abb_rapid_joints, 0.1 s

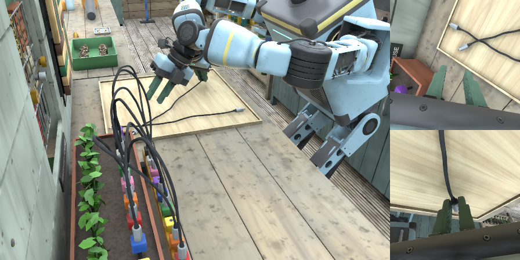R joints 137 21 -113 98 -62 98 28, 426 -148 47, -37 -34 -86, 67 -74 0, 13. L joints 130 32 -92 88 -108 71 -21, 679 152 138, 55 -8 -83, -83 -19 -52, 30. Torso joints 350. Base. Camera 852 1054 577, -27 -81 -52, -95 31 0
T_ROB_R: MoveAbsJ [137.0,21.2,-113.1,98.1,-62.4,98.3,28.2], vmax, fine, tool0;
T_ROB_R: g_MoveTo 12.7;
T_ROB_L: MoveAbsJ [130.3,32.3,-91.7,87.6,-107.7,71.2,-21.1], vmax, fine, tool0;
T_ROB_L: g_MoveTo 30.3;
Set_torso [350.0];
Set_base [0.0,0.0,0.0];

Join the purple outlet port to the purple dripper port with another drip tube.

T_ROB_R: MoveAbsJ [136.5,18.5,-112.3,96.3,-62.3,98.6,28.0], vmax, fine, tool0;
T_ROB_R: g_MoveTo 0.0;
T_ROB_L: MoveAbsJ [130.3,32.3,-91.7,87.8,-107.7,71.2,-21.1], vmax, fine, tool0;
Set_base [0.1,-8.2,-0.9];
